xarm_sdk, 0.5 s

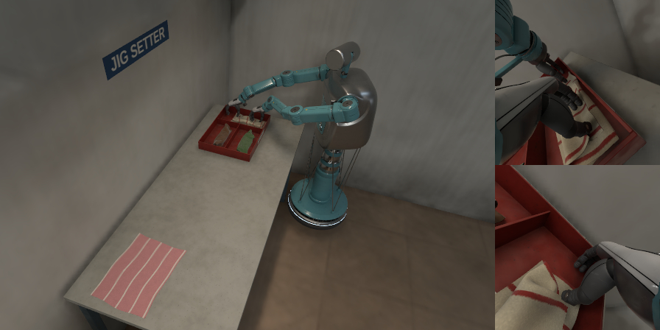R 712 -236 21, 0 0 -100, 96 -28 0, 54, tips 15 13 124, 21 81 126, 4 82 125. L 541 -178 22, 3 -2 -100, -92 39 -4, 38, tips 15 -19 124, 21 -72 125, 4 -72 125. Base. Camera 643 1757 1292, -3 -75 -66, -100 -2 6
right.set_servo_cartesian([711.6, -236.2, 21.5, 179.9, 0.1, 73.5])
right.set_gripper_position(475)
right.move_thumb(15.1, 13.0, 124.4)
right.move_index(21.1, 81.3, 125.7)
right.move_middle(3.8, 81.9, 125.3)
left.set_servo_cartesian([540.9, -177.8, 22.1, -177.9, -0.2, -113.2])
left.set_gripper_position(333)
left.move_thumb(15.5, -19.5, 124.0)
left.move_index(20.9, -71.8, 125.4)
left.move_middle(4.1, -72.3, 125.4)
base.move(0.0, 0.0, 0.0)

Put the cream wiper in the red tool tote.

right.set_servo_cartesian([719.0, -233.1, 21.5, 177.5, 0.3, 73.8])
right.set_gripper_position(339)
right.move_thumb(15.1, 20.5, 123.8)
right.move_index(21.1, 74.7, 125.2)
right.move_middle(3.8, 77.2, 124.8)
left.set_servo_cartesian([540.8, -177.8, 25.3, -178.0, -0.3, -113.2])
left.set_gripper_position(462)
left.move_thumb(15.5, -13.8, 124.0)
left.move_index(20.9, -80.0, 125.4)
left.move_middle(4.1, -80.0, 125.4)
base.move(0.1, 0.2, 0.0)
